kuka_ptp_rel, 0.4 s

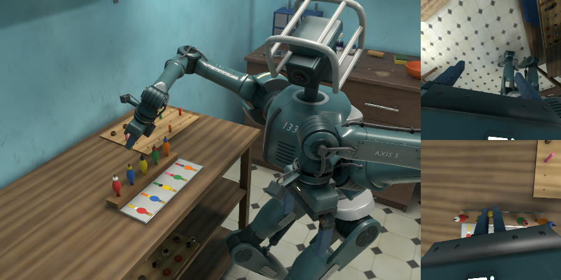R joints 115 43 -107 104 -102 89 95, 529 -245 161, 40 -30 -87, -59 -81 0, 11. L joints 25 126 1 117 133 -98 23, 270 379 281, 0 0 -100, 0 -100 0, 110. Torso joints 244. Base. Camera 611 828 822, -27 -80 -53, -94 33 -2

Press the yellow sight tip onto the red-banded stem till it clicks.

R: PTP_REL {A1 -2.67, A2 -13.14, A3 2.71, A4 -12.92, A5 1.36, A6 -0.64, A7 -2.24}
R: GRIP(0.0)
L: PTP_REL {A1 -0.01, A2 0.03, A3 0.04, A4 0.06, A5 0.02, A6 0.03, A7 0.06}
